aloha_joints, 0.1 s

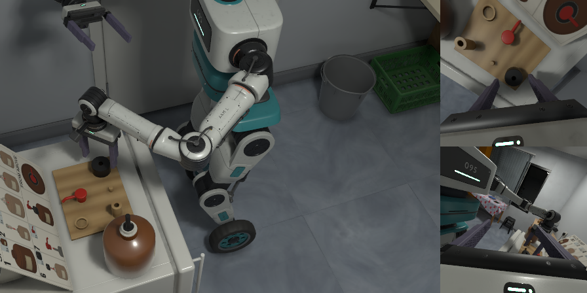R joints 50 33 -36 86 -43 87 -85, 415 -41 273, -41 91 -7, 86 41 30, 128. L joints 77 43 -74 90 -99 97 95, 510 239 76, 0 0 -100, 77 -64 0, 82. Torso joints 374. Base. Camera 611 1289 1522, -26 -55 -79, -95 30 10
[1.346, 0.744, -1.287, 1.563, -1.733, 1.697, 1.665, 0.64, 0.877, 0.572, -0.628, 1.494, -0.757, 1.517, -1.479, 1.00, 0.374, 0.000, 0.000, 0.000]

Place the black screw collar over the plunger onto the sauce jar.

[1.319, 0.744, -1.298, 1.564, -1.752, 1.668, 1.665, 0.60, 0.877, 0.572, -0.628, 1.494, -0.757, 1.517, -1.479, 1.00, 0.374, 0.000, 0.000, 0.000]
